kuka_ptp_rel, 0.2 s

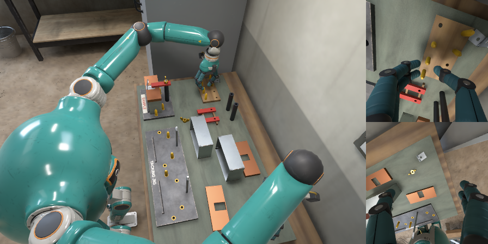R joints 127 56 -75 63 -78 105 -37, 613 -206 198, 0 0 -100, -27 -96 0, 126, tips 0 -75 146, 12 74 147, -12 74 147. L joints 118 82 -90 74 -70 92 36, 553 411 81, -10 -5 -99, 93 34 -11, 26, tips 0 22 145, 12 -21 147, -12 -21 146. Torso joints 388. Base. Camera 350 -397 854, 8 61 -79, 99 -11 1

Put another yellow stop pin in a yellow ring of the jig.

L: PTP_REL {A1 0.08, A2 -0.22, A3 -0.13, A4 -0.19, A5 -0.21, A6 0.25, A7 0.24}
L: GRIP(26.1)
